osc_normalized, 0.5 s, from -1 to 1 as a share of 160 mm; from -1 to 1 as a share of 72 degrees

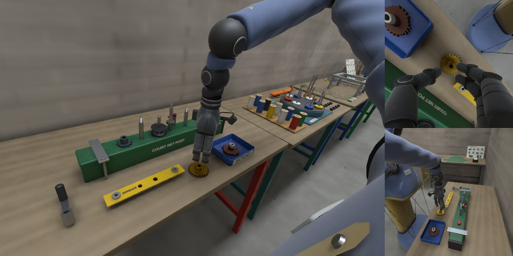R 504 -199 82, 0 -1 -100, -67 74 -1, 32, tips 0 -28 177, 15 26 178, -15 26 178. Camera 152 163 472, 65 -56 -51, -60 -80 11

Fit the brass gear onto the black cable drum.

[0.001, 0.015, -0.045, 0.001, -0.003, 0.045, 0.58, 0.000, 0.000, 0.000, 0.000, 0.000, 0.000, 0.000, 0.000, 0.000]
